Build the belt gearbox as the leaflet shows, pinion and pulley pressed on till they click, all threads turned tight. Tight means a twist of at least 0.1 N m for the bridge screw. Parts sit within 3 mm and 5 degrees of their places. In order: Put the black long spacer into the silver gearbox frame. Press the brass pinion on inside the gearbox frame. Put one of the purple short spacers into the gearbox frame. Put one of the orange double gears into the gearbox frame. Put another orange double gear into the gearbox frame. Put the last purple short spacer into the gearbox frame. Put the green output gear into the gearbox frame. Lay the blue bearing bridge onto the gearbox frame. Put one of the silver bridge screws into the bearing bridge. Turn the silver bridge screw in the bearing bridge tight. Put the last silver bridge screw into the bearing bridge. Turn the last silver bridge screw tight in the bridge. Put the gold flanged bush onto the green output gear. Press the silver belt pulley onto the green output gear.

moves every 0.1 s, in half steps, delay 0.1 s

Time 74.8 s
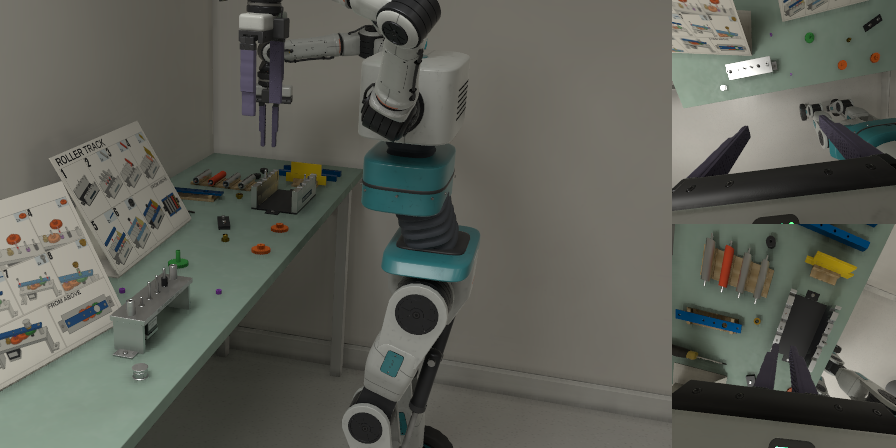C520 R455642802500600500600500494020e527568822 L468579618500600500527500596128e531530581

hold
Le494508493
hold
hold
hold
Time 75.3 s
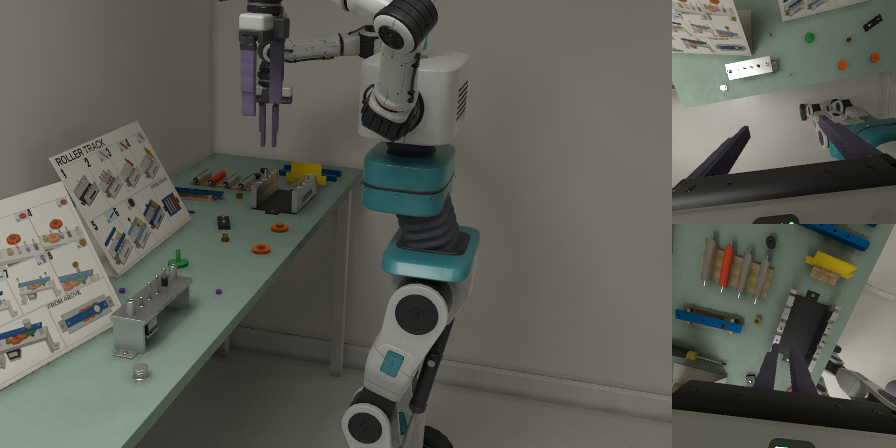C520 R455642802500600500600500494020e528568822 L469579618500600500527500596128e530532579

hold
Le495504496
hold
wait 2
Le493506495
hold
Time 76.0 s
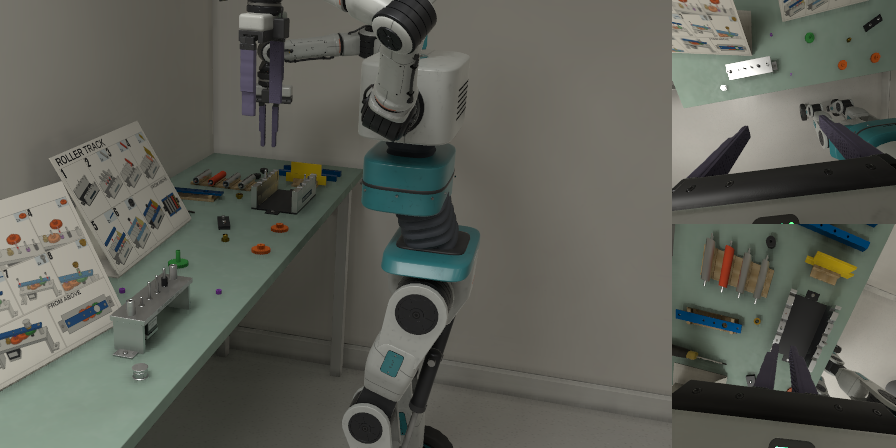C520 R455642802500600500600500494020e527568822 L468579618500600500527500596128e530532579

hold
hold
hold
Le495506496
hold
hold
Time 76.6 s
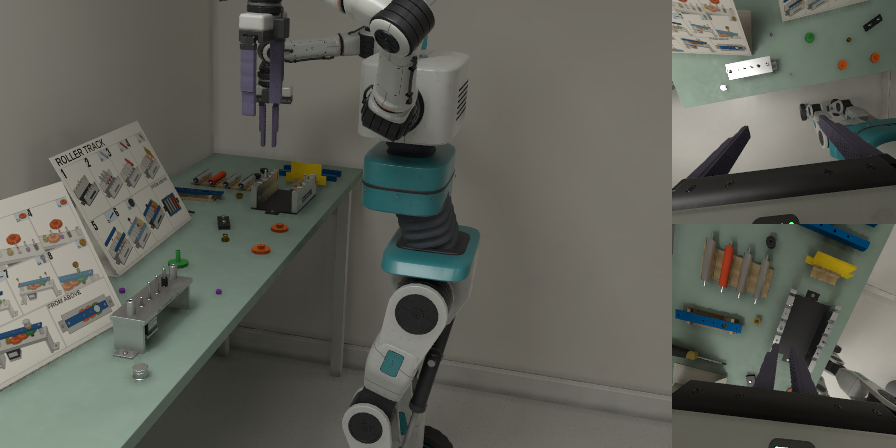C520 R455643802500600500600500494020e527568822 L469579618500600500527500596128e528533578

Le495506496
hold
hold
hold
hold
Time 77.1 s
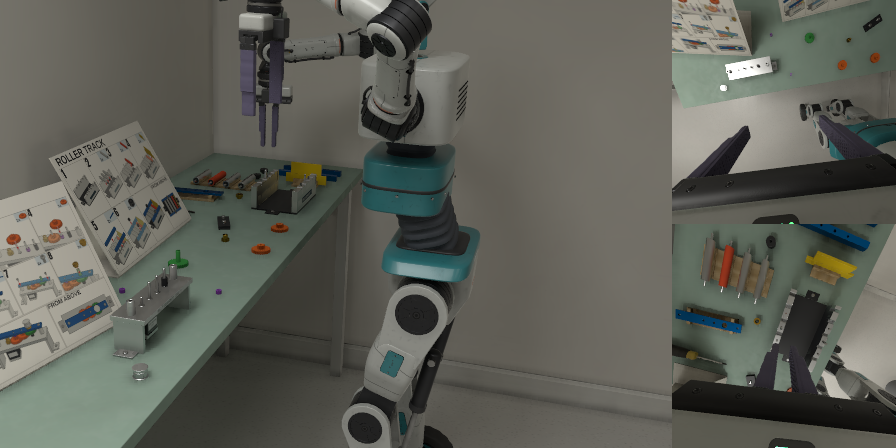C520 R455642802500600500600500494020e528568822 L468579618500600500527500596128e528534577

Le508490507
Le521476519
Le525470525
Le519478518
hold
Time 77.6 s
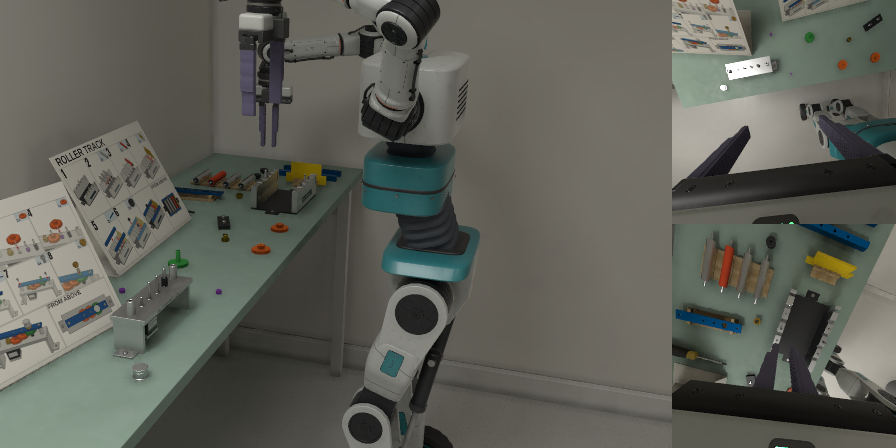C520 R455642802500600500600500494020e527568822 L469579618500600500527500596128e531530581

hold
hold
hold
Le495506496
hold
hold
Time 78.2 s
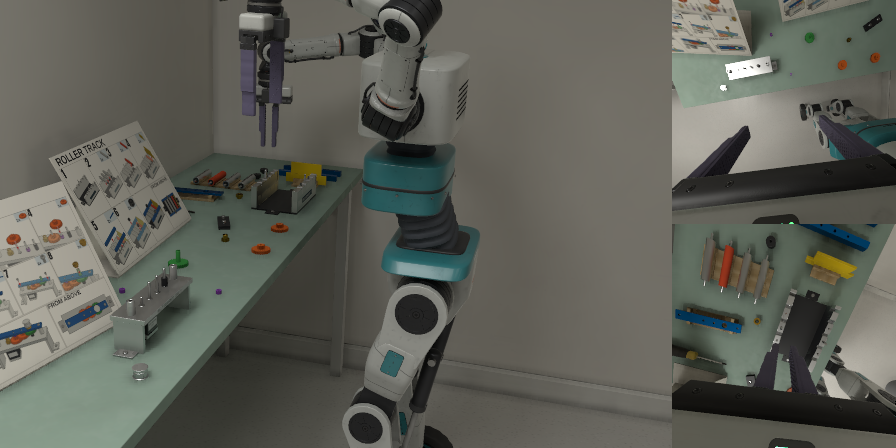C520 R455643802500600500600500494020e527568822 L469579618500600500527500596128e532530581

hold
hold
Le494506493
hold
Le492508493
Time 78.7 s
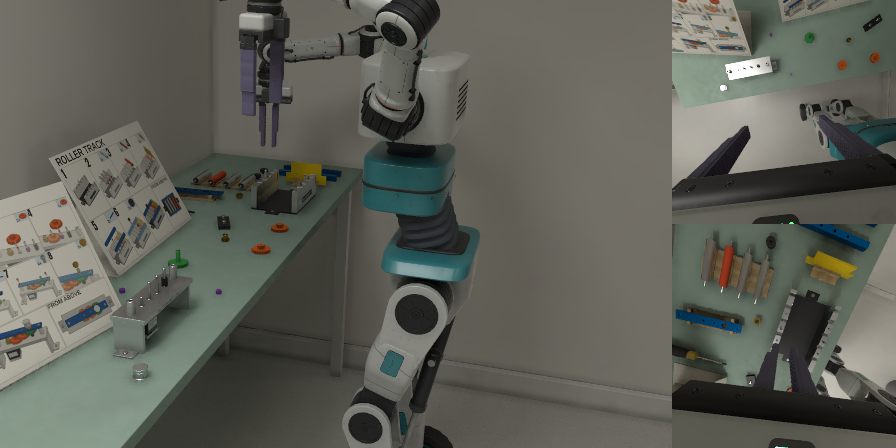C520 R455642802500600500600500494020e527568822 L468578618500600500527500596128e531530580

hold
hold
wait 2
Le495506496
hold
hold
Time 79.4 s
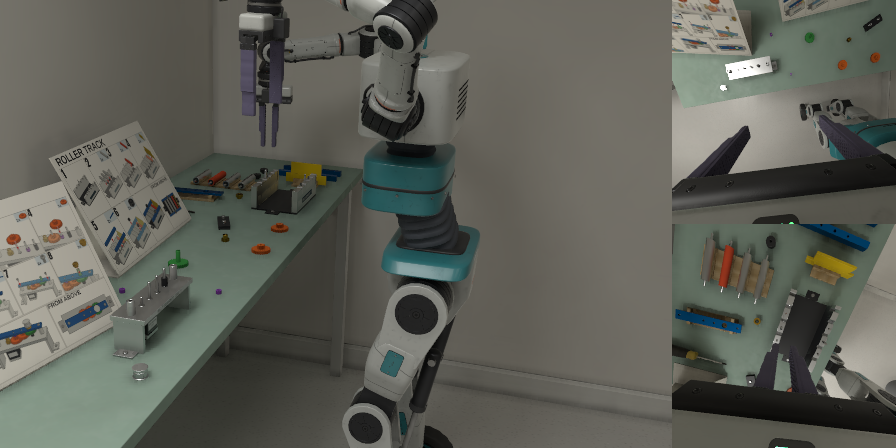C520 R455643802500600500600500494020e527568822 L469579618500600500527500596128e530532579

hold
hold
Le495506496
hold
hold
hold
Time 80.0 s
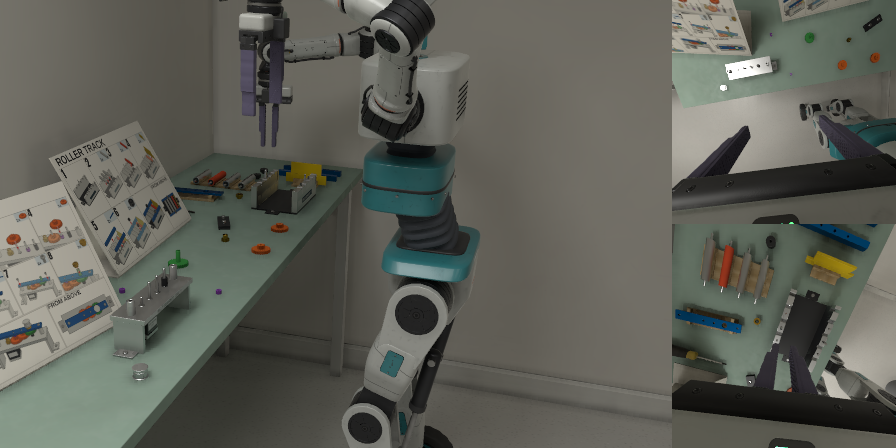C520 R455642802500600500600500494020e528568822 L468579617500600500527500596128e529533578

hold
Le493506495
hold
hold
hold
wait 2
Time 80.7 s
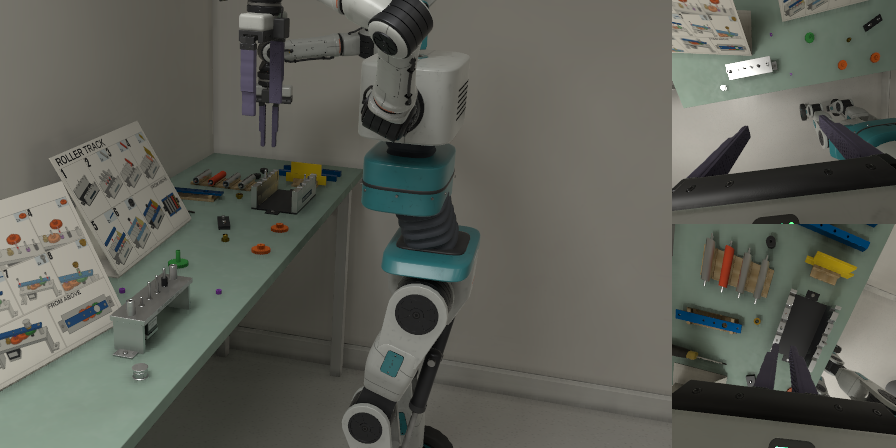C520 R455642802500600500600500494020e527568822 L469579618500600500527500596128e528534578

Le516482515
Le527470525
Le520476521
hold
hold
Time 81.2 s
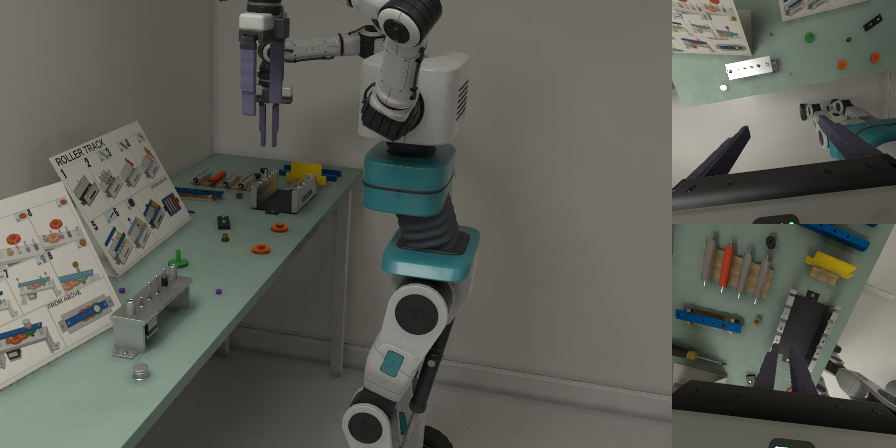C520 R455642802500600500600500494020e527568822 L469578618500600500527500596128e532529581

hold
hold
Le495506496
hold
hold
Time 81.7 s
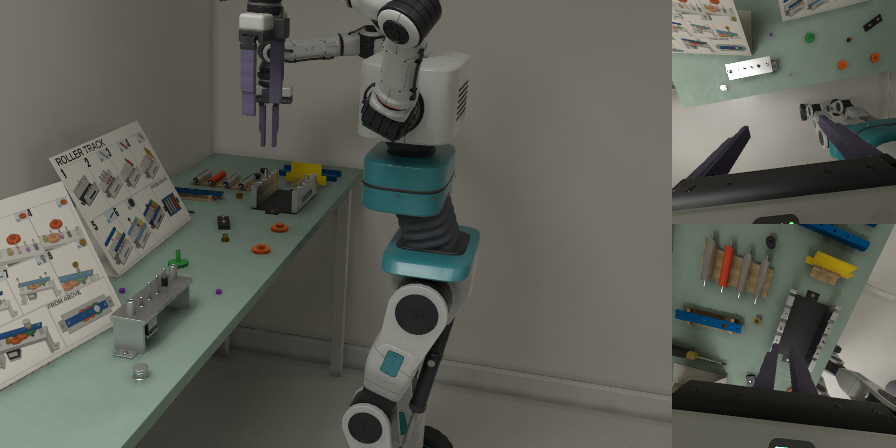C520 R455643802500600500600500494020e527568822 L469579618500600500527500596128e532530581

hold
hold
Le494506493
hold
Le494508493
hold
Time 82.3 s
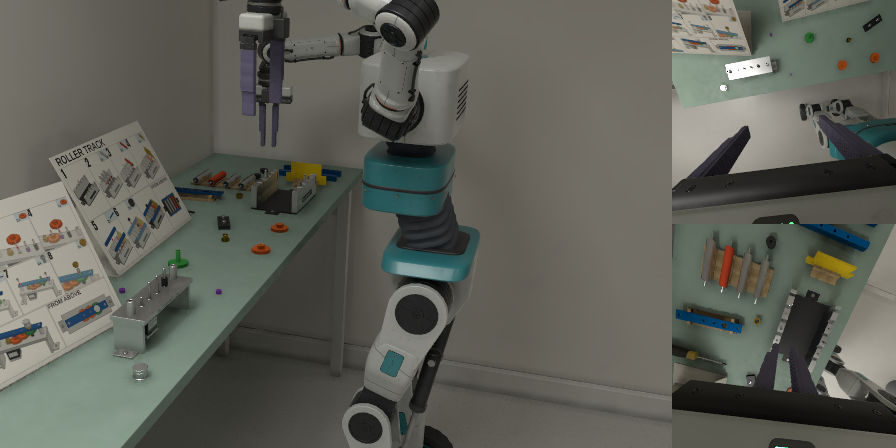C520 R455642802500600500600500494020e527568822 L468579618500600500527500596128e531531580

hold
hold
hold
Le493506495
hold
hold
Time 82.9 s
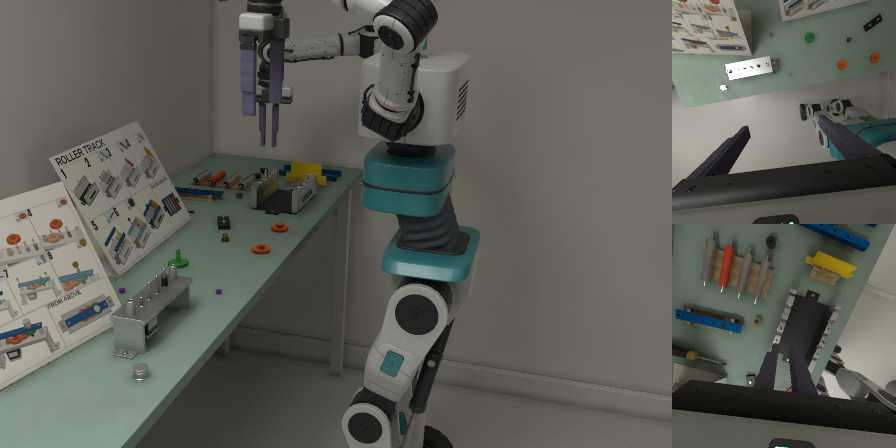C520 R455642802500600500600500494020e528568822 L469579618500600500527500596128e530532579

hold
hold
hold
Le494508493
hold
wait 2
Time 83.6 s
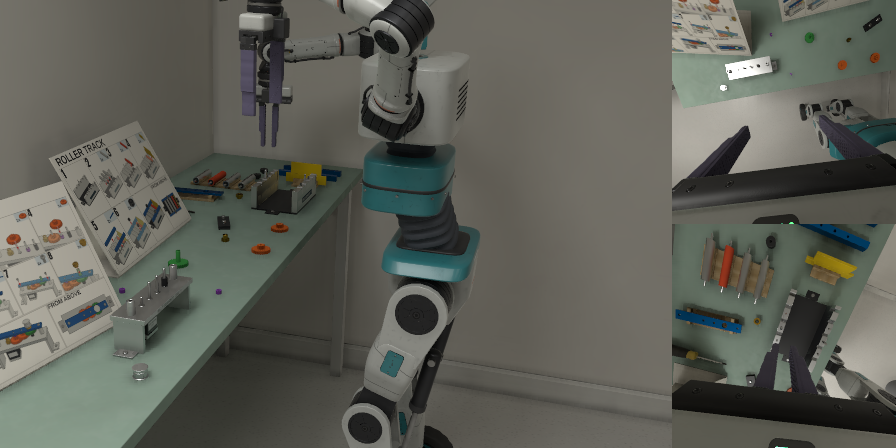C520 R455642802500600500600500494020e528568822 L469579617500600500527500596128e529533578

hold
hold
Le493506495
hold
hold
hold
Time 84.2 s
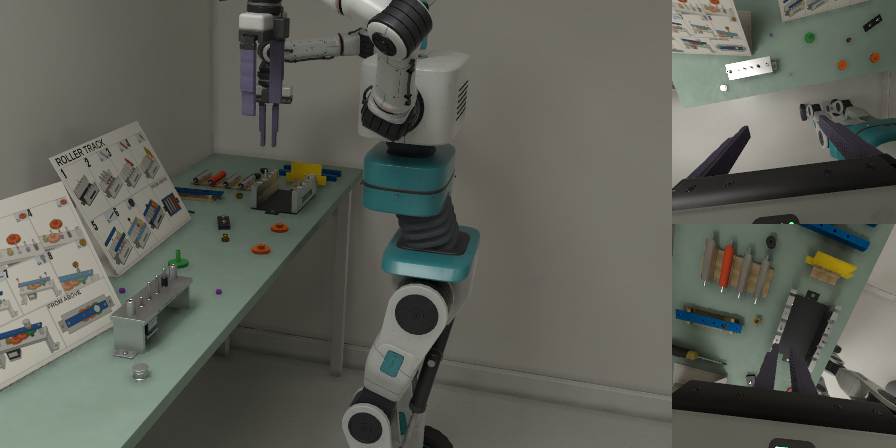C520 R455642802500600500600500494020e528568822 L468579618500600500527500596128e528534577

hold
Le505494504
Le516480515
Le525472525
Le520478521
hold
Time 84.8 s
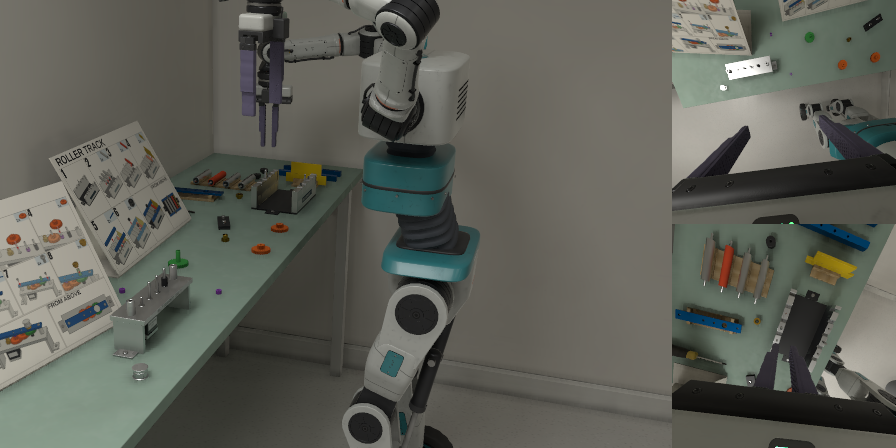C520 R455643802500600500600500494020e527568822 L469579618500600500527500596128e531530580

hold
hold
hold
hold
Le494508493
hold
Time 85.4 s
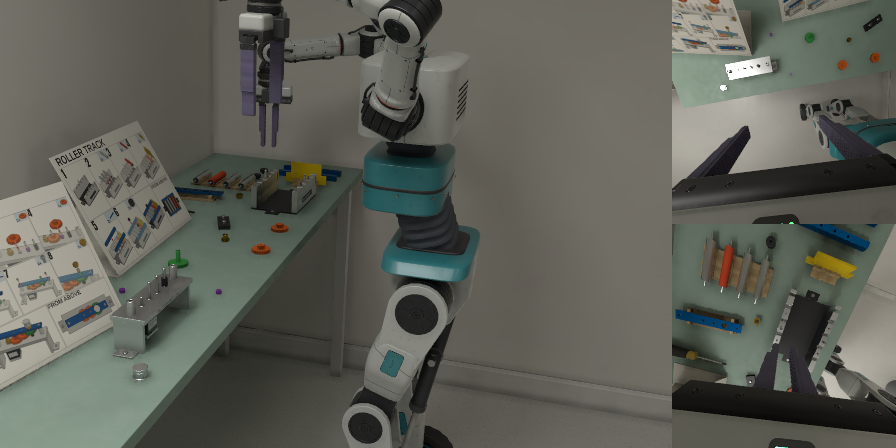C520 R455642802500600500600500494020e527568822 L469579618500600500527500596128e532529581

hold
hold
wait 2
Le492508493
hold
hold
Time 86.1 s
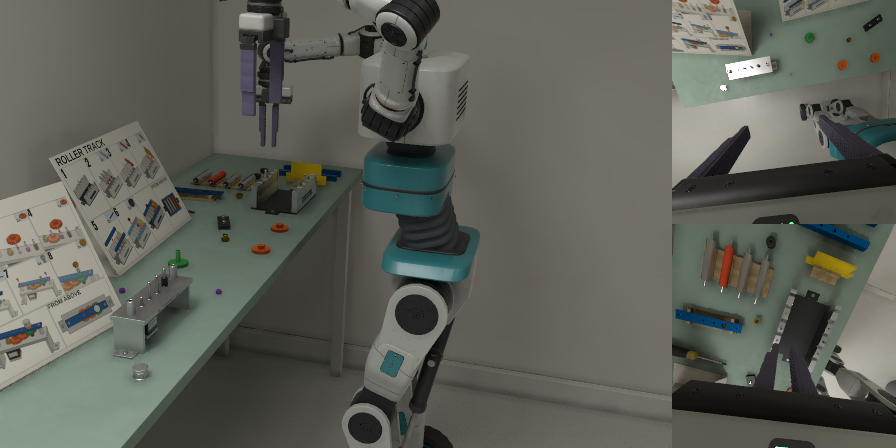C520 R455642802500600500600500494020e528568822 L469578618500600500527500596128e531531580

hold
hold
Le495504496
hold
hold
Le495506496
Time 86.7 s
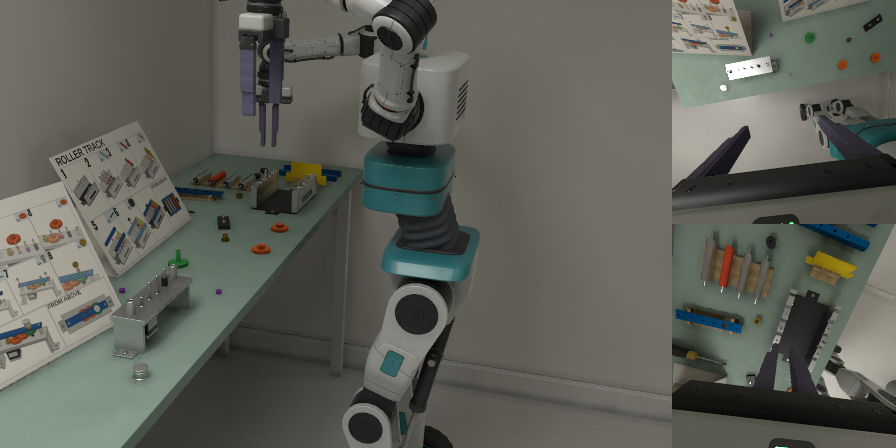C520 R455642802500600500600500494020e527568822 L468579617500600500527500596128e530532579

hold
hold
hold
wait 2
Le493506495
hold
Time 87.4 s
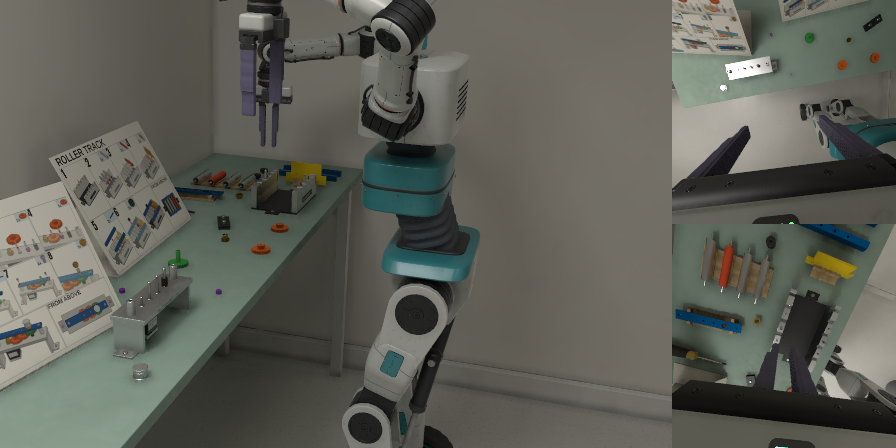C520 R455642802500600500600500494020e528568822 L468579618500600500527500596128e529533578

hold
hold
hold
Le495506496
hold
hold
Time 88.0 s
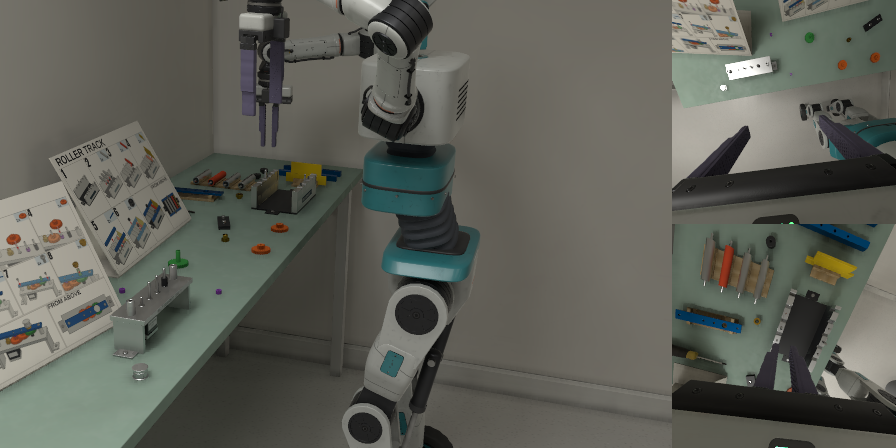C520 R455643802500600500600500494020e527568822 L469579618500600500527500596128e528534577

hold
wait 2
Le516482515
Le527468525
Le524474522
hold
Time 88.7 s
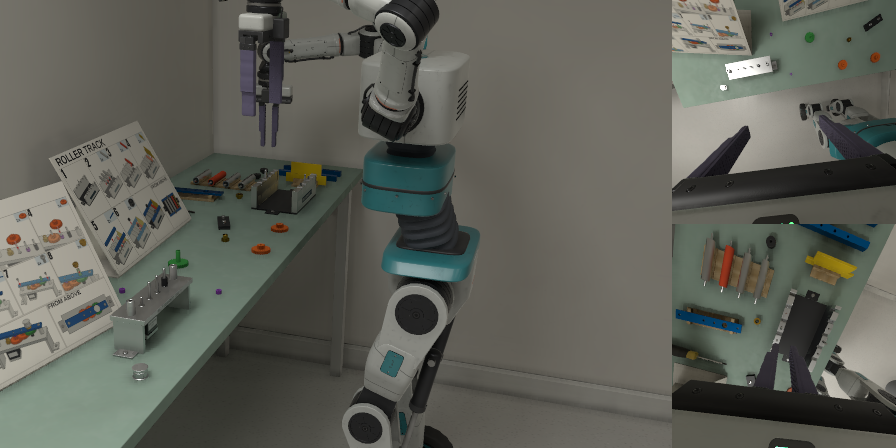C520 R455642802500600500600500494020e527568822 L468579618500600500527500596128e531531580

hold
hold
hold
hold
Le494508493
hold
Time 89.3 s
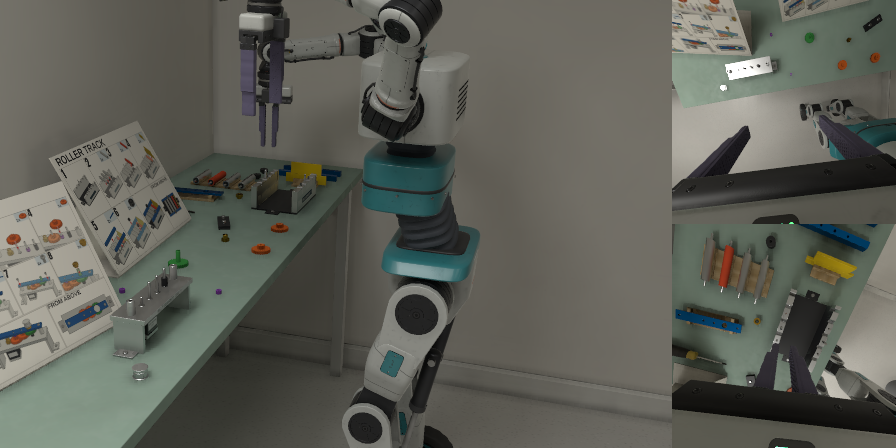C520 R455642802500600500600500494020e527568822 L469578618500600500527500596128e532529581

hold
hold
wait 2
Le492508493
hold
hold
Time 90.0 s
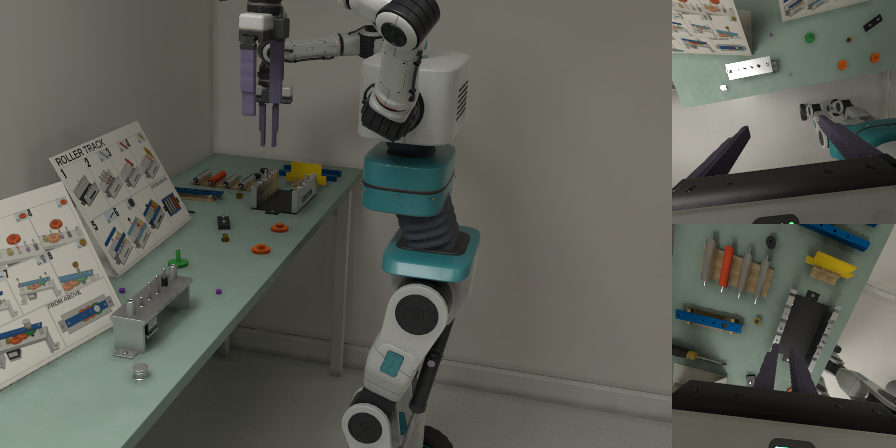C520 R455642802500600500600500494020e528568822 L469578618500600500527500596128e531531580

hold
hold
hold
Le492508493
hold
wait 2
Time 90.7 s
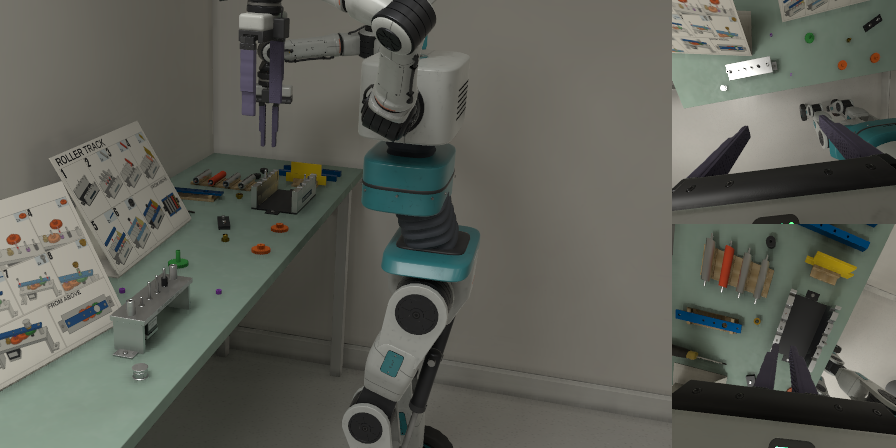C520 R455642802500600500600500494020e528568822 L468579618500600500527500596128e529532579

hold
hold
Le494508493
hold
hold
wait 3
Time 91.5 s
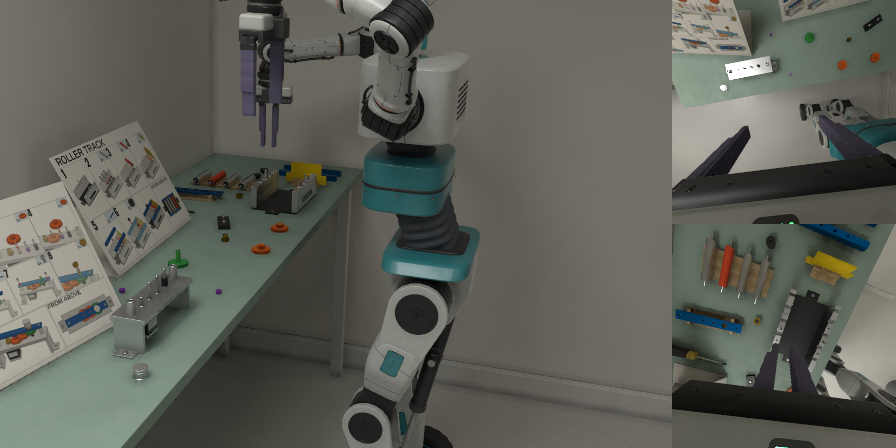C520 R455642802500600500600500494020e527568822 L469579618500600500527500596128e528533578

Le493506495
hold
hold
hold
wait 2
Le514484514
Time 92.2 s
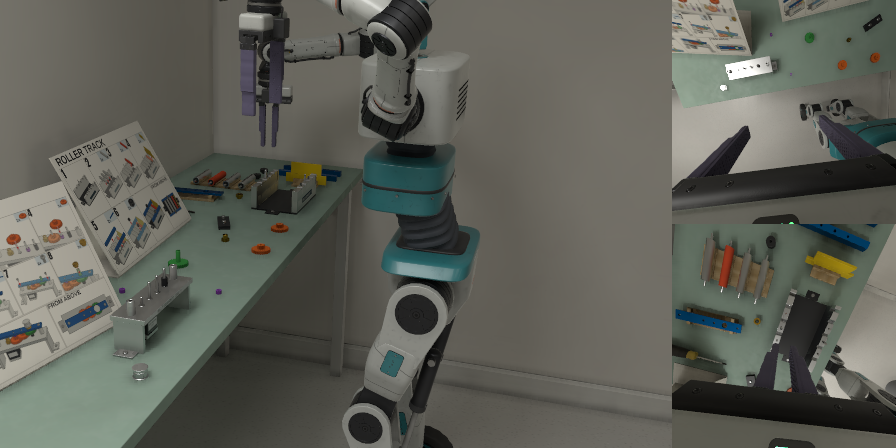C520 R455642802500600500600500494020e527568822 L468579618500600500527500596128e528534577

Le527470525
Le523472524
hold
hold
hold
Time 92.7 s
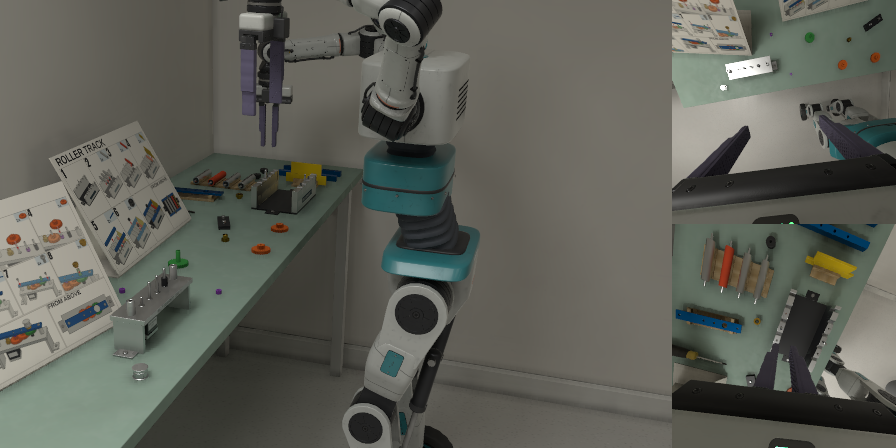C520 R455642802500600500600500494020e527568822 L469579618500600500527500596128e532529581

hold
Le495506496
hold
hold
hold
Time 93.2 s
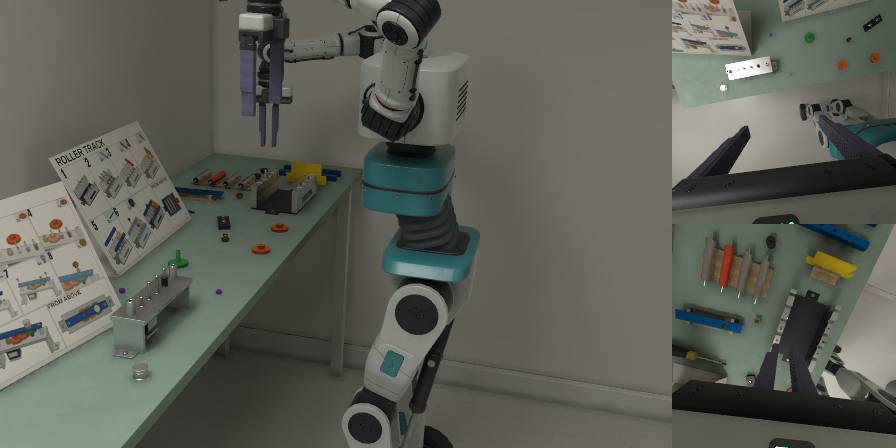C520 R455642802500600500600500494020e528568822 L468579617500600500527500596128e531530581

hold
Le496506494
hold
Le492508493
hold
hold
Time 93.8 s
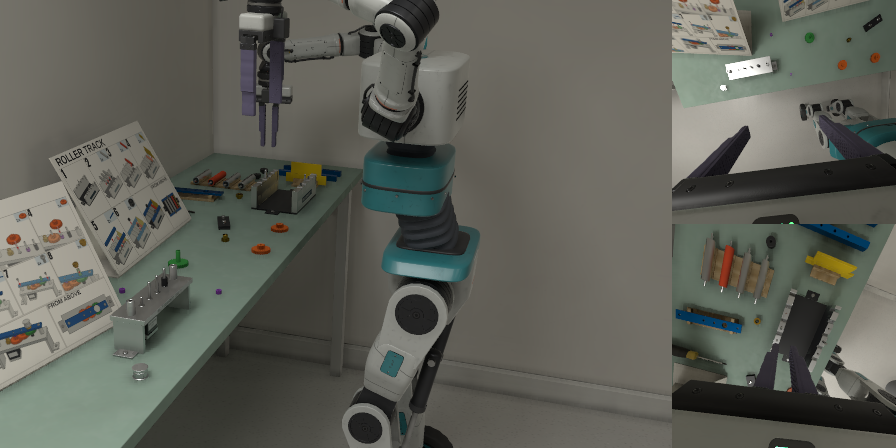C520 R455642802500600500600500494020e527568822 L469578618500600500527500596128e530531580

hold
hold
hold
Le494508493
hold
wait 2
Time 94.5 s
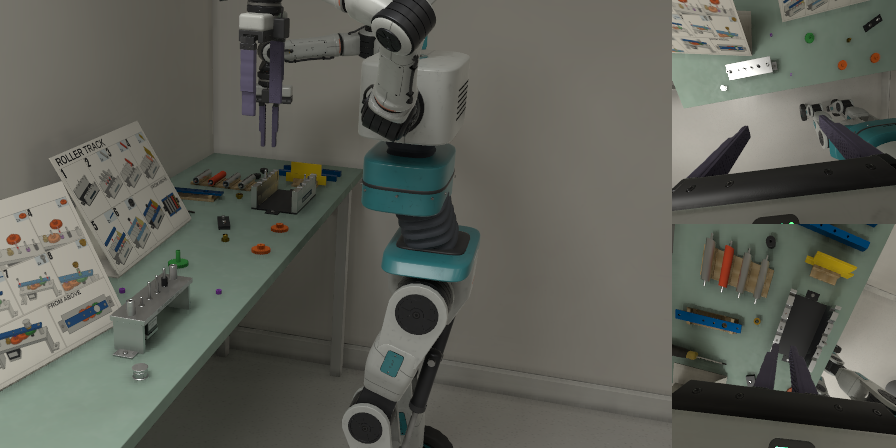C520 R455642802500600500600500494020e527568822 L468579618500600500527500596128e529533579

hold
Le493506495
hold
hold
hold
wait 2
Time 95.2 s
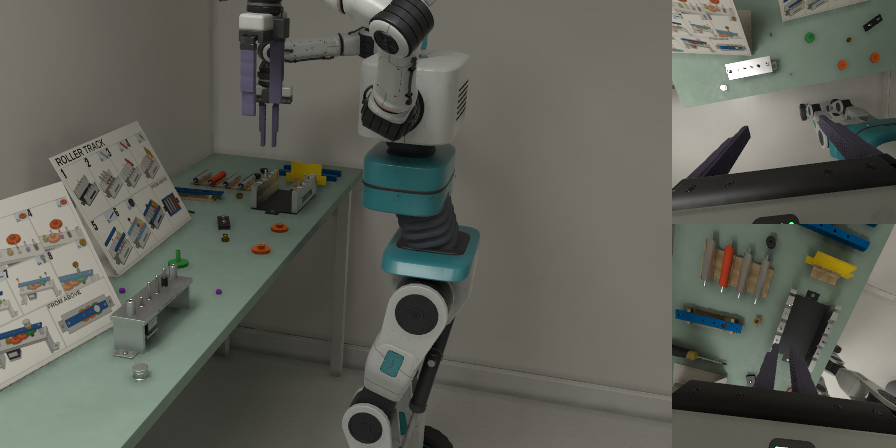C520 R455642802500600500600500494020e527568822 L469579618500600500527500596128e528533578

Le493506495
hold
hold
hold
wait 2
Le513486511
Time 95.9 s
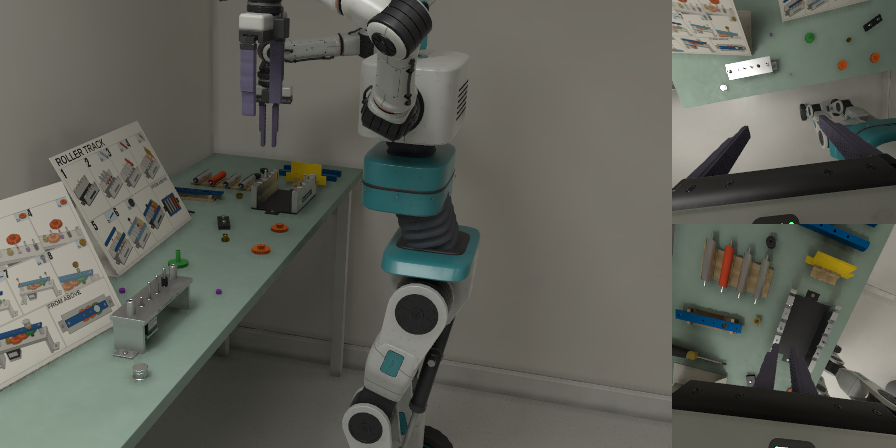C520 R455642802500600500600500494020e527568822 L468579618500600500527500596128e528534577

Le525470525
Le525472525
hold
hold
hold
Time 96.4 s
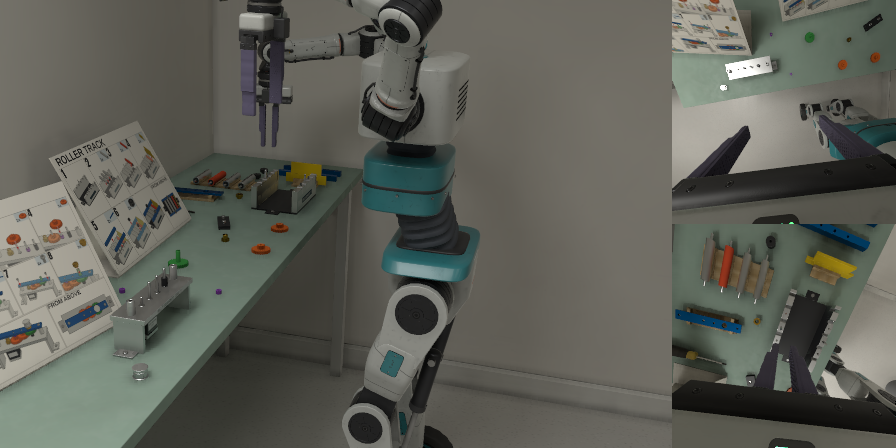C520 R455643802500600500600500494020e527568822 L469579618500600500527500596128e532529581

hold
hold
Le494508493
hold
hold
hold
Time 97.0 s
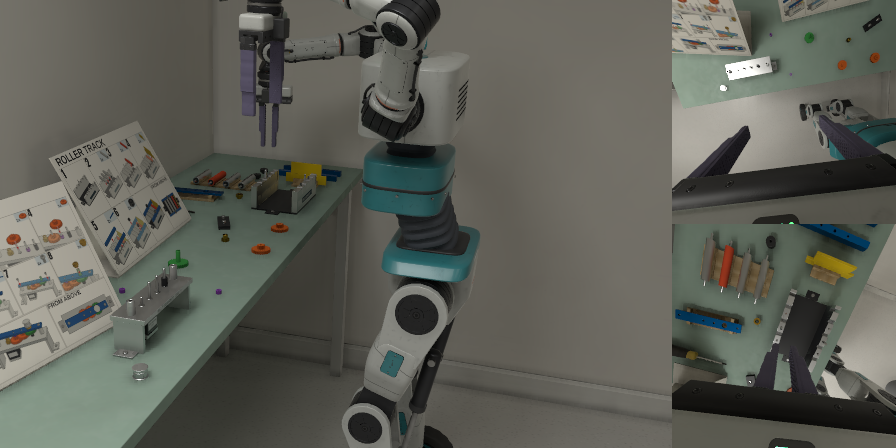C520 R455642802500600500600500494020e528568822 L468579618500600500527500596128e531530580

hold
hold
Le494506493
hold
hold
hold
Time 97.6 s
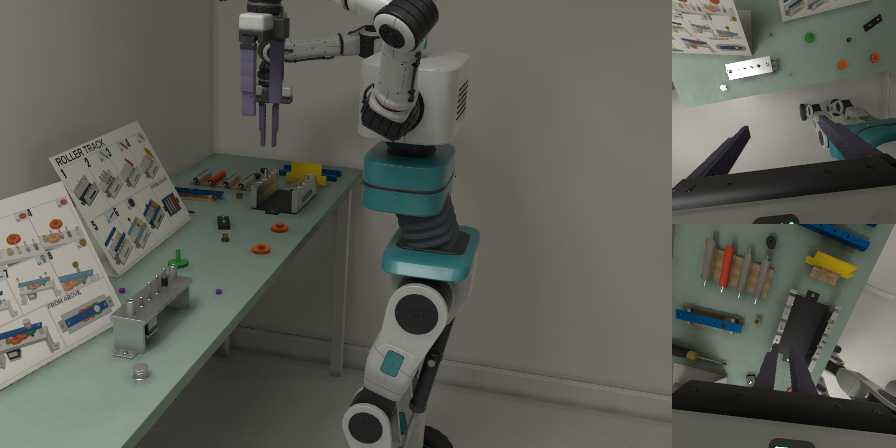C520 R455642802500600500600500494020e527568822 L469579617500600500527500596128e530531580

hold
Le495506496
hold
Le493506495
hold
hold
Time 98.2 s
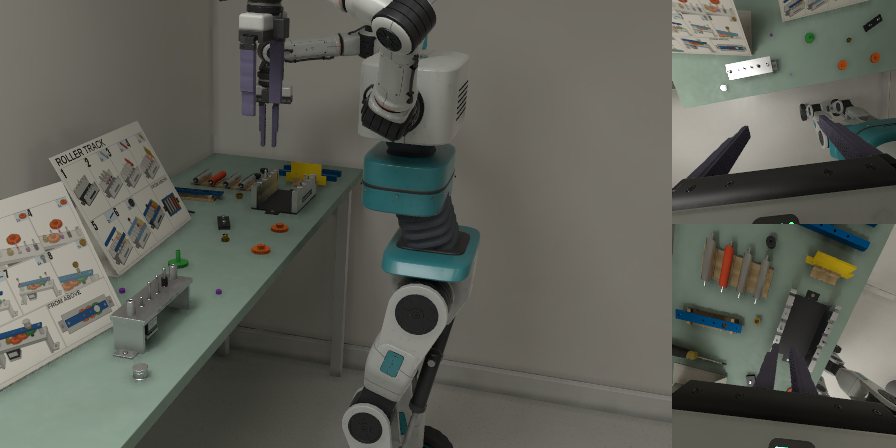C520 R455642802500600500600500494020e527568822 L468578618500600500527500596128e529532579

hold
hold
Le495506496
hold
hold
hold
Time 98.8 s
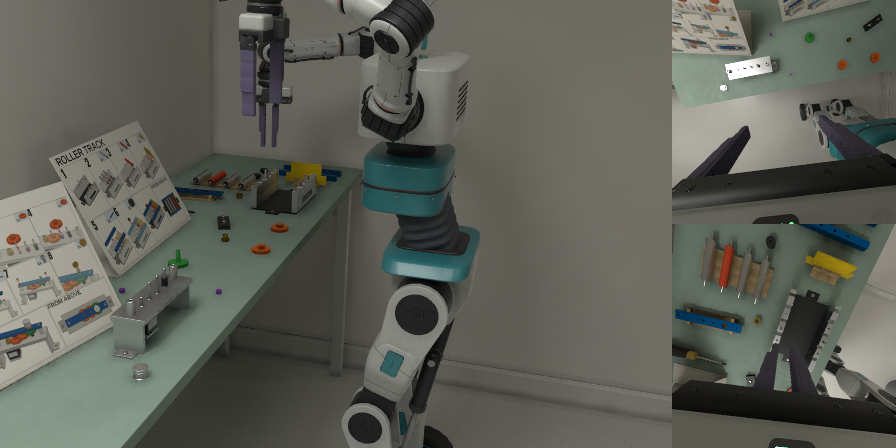C520 R455642802500600500600500494020e528568822 L469579618500600500527500596128e529533578

hold
hold
Le494508493
hold
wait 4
Le511486511
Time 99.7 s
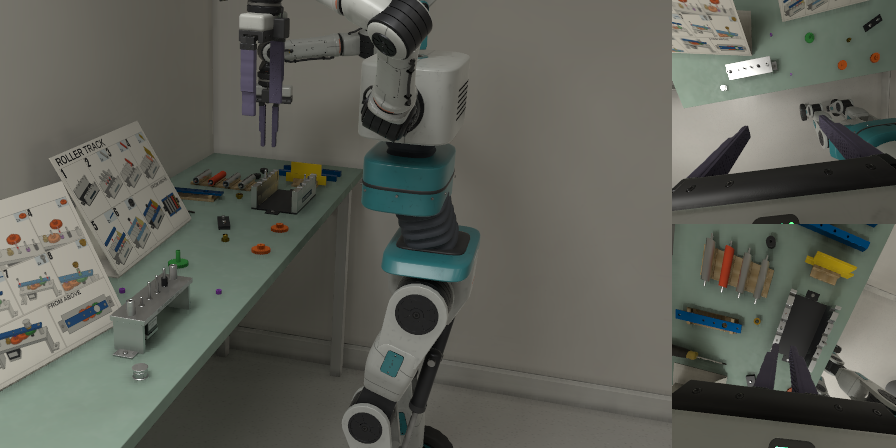C520 R455642802500600500600500494020e528568822 L469579618500600500527500596128e528534577

Le524472522
Le525472525
hold
hold
hold
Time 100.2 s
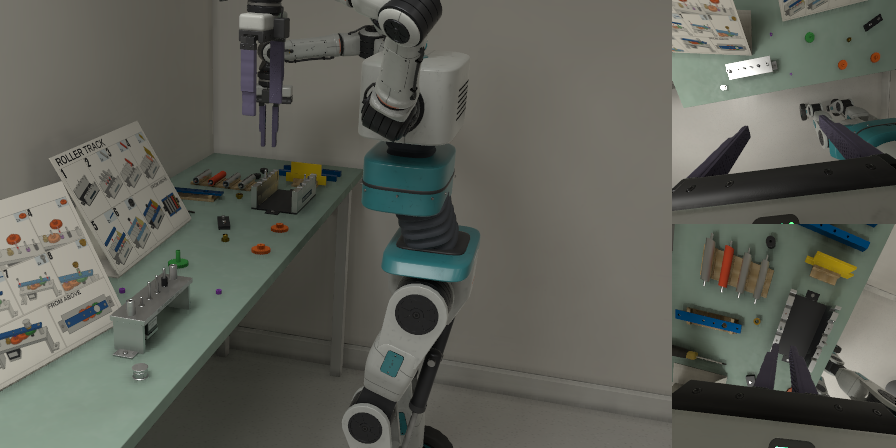C520 R455643802500600500600500494020e527568822 L469579618500600500527500596128e532529581

hold
hold
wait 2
Le494506493
hold
hold
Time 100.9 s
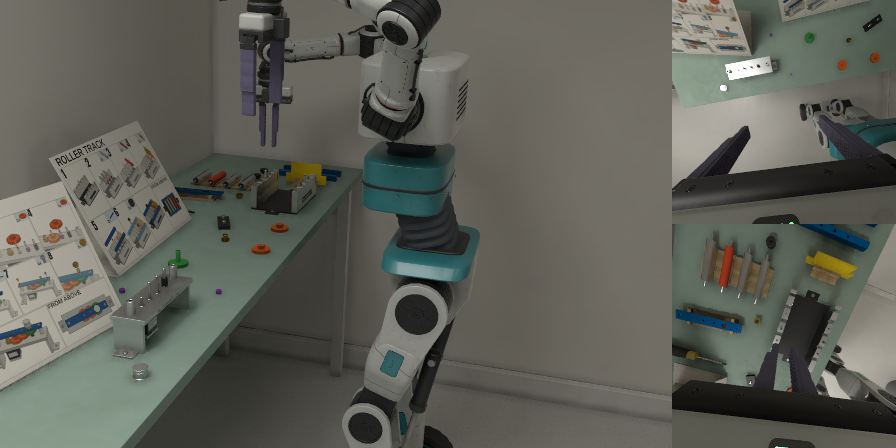C520 R455642802500600500600500494020e527568822 L468579618500600500527500596128e531530581

hold
hold
hold
Le493506495
hold
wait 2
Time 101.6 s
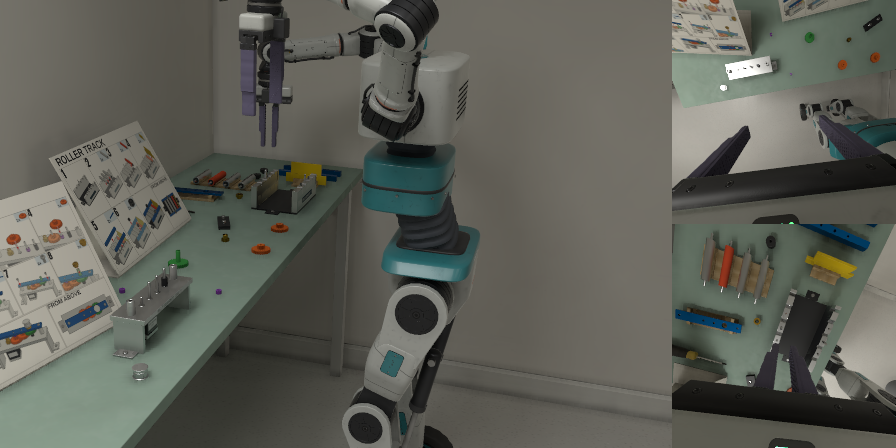C520 R455642802500600500600500494020e527568822 L469579618500600500527500596128e530531580

Le494508493
hold
hold
hold
hold
Le493506495
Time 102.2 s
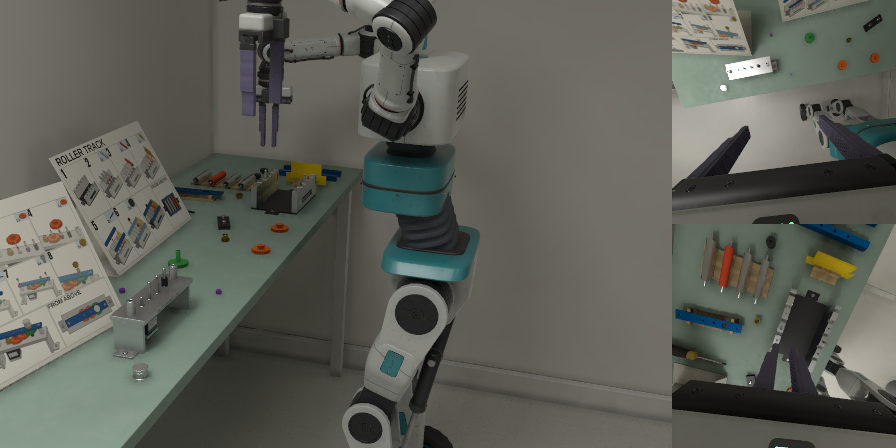C520 R455642802500600500600500494020e527568822 L468579618500600500527500596128e530532579

hold
hold
hold
hold
Le493508495
hold
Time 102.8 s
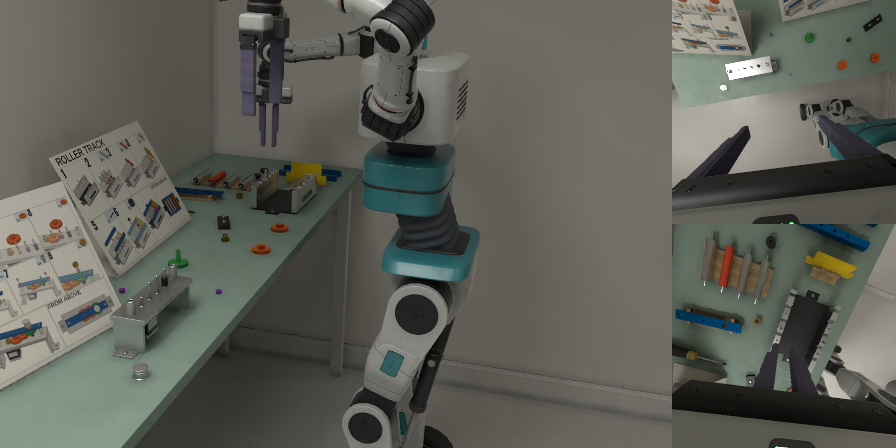C520 R455642802500600500600500494020e527568822 L469579618500600500527500596128e529533578

hold
hold
hold
hold
Le508490507
Le521476519
